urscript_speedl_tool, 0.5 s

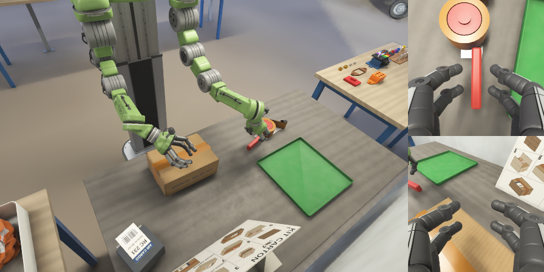R -9 733 555, 85 47 -24, -25 -4 -97, 45, tips 19 -30 146, 18 31 146, -18 31 146, -18 -31 146. L 326 815 783, 34 88 33, 70 0 -71, 40, tips 19 28 147, 18 -28 146, -18 -27 146, -18 28 146. Base. Camera 910, 5 73 68, 100 -7 0

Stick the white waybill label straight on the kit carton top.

speedl(in_tool([-0.086, 0.180, -0.155, -0.19, -0.12, -0.66]), a=5) # right
rq_move(192) # right
set_thumb([0.000, 0.007, 0.000]) # right
set_index([0.000, -0.007, 0.000]) # right
set_middle([0.000, -0.006, 0.001]) # right
set_ring([0.000, 0.007, 0.000]) # right
speedl(in_tool([-0.002, -0.001, -0.002, 0.00, 0.00, 0.00]), a=5) # left
rq_move(174) # left
set_thumb([0.000, 0.000, 0.000]) # left
set_index([0.000, 0.000, 0.000]) # left
set_middle([0.000, 0.000, 0.000]) # left
set_ring([0.000, 0.000, 0.000]) # left
set_base([0.000, 0.000, 0.000])
